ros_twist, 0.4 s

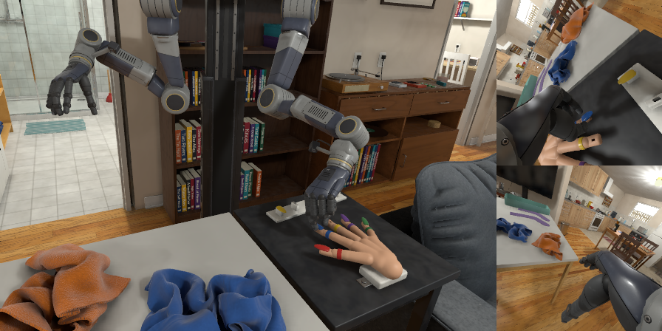R 227 -432 232, 36 15 -92, 87 -42 27, 96, tips 15 -12 123, 21 106 124, 4 106 125, -13 107 122, -28 104 102. L 552 163 46, 24 8 -97, -47 88 -5, 8, tips 15 -30 124, 15 -63 125, 7 -43 74, -10 -41 65, -22 -40 59. Base. Camera 1216 -168 510, -89 19 -41, 18 98 6

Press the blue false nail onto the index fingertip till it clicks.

right_twist: {linear: {x: 0.000, y: 0.000, z: 0.000}, angular: {x: 0.00, y: 0.00, z: 0.00}}
right_gripper: {position: 0.096}
right_thumb: {thumb_x: 0.000, thumb_y: 0.000, thumb_z: 0.000}
right_index: {index_x: 0.000, index_y: 0.000, index_z: 0.000}
right_middle: {middle_x: 0.000, middle_y: 0.000, middle_z: 0.000}
right_ring: {ring_x: 0.000, ring_y: 0.000, ring_z: 0.000}
right_little: {little_x: 0.000, little_y: 0.000, little_z: 0.000}
left_twist: {linear: {x: 0.001, y: 0.000, z: -0.013}, angular: {x: 0.00, y: 0.00, z: 0.00}}
left_gripper: {position: 0.000}
left_thumb: {thumb_x: 0.002, thumb_y: -0.017, thumb_z: -0.005}
left_index: {index_x: 0.004, index_y: 0.020, index_z: -0.004}
left_middle: {middle_x: 0.000, middle_y: 0.000, middle_z: -0.005}
left_ring: {ring_x: 0.000, ring_y: 0.002, ring_z: -0.004}
left_little: {little_x: 0.001, little_y: 0.003, little_z: -0.003}
cmd_vel: {linear: {x: 0.000, y: 0.000}, angular: {z: 0.000}}
